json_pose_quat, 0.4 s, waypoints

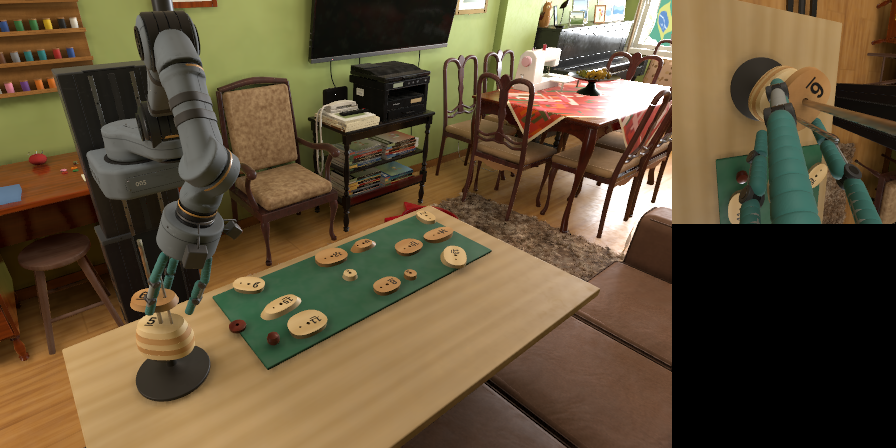R 513 -87 1001, -26 -30 -92, -61 -68 40, 66. Base. Camera 1218 -214 1526, -70 51 -49, 59 81 -1
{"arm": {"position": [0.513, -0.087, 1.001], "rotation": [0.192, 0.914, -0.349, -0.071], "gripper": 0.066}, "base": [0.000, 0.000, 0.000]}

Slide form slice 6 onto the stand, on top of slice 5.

{"arm": {"position": [0.513, -0.087, 0.951], "rotation": [0.193, 0.914, -0.350, -0.068], "gripper": 0.079}}
